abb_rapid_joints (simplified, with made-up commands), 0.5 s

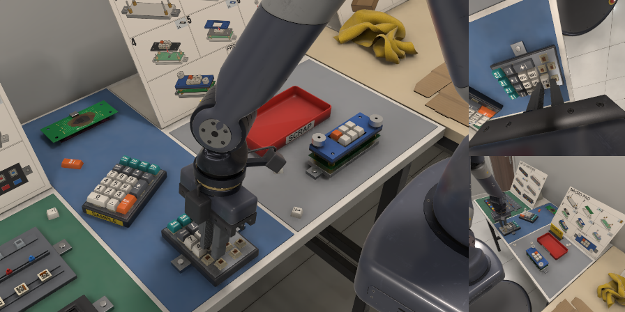R joints -36 43 109 12 24 -58, 353 233 848, 2 11 -99, -99 12 0, 15. Torso joints 539. Base. Camera -10 604 1477, 49 -57 -66, -76 -65 0
MoveAbsJ [-35.6,42.9,109.4,12.2,23.5,-58.5], v10, fine, tool0;
g_MoveTo 15.2;
Set_torso [539.5];
Set_base [0.0,0.0,0.0];

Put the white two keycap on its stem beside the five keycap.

MoveAbsJ [-35.2,43.1,109.2,13.4,23.9,-59.8], v10, fine, tool0;
g_MoveTo 30.2;
